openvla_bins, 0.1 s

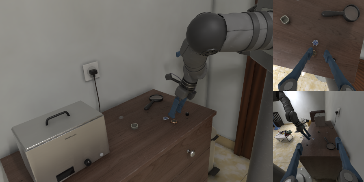R 296 -198 1181, -64 59 -50, -74 -28 62, 124. L 184 99 982, -21 76 62, 66 -36 66, 42. Camera 553, -8 -91 -41

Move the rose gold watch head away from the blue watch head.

128 128 128 128 128 128 255 128 130 128 128 125 126 87
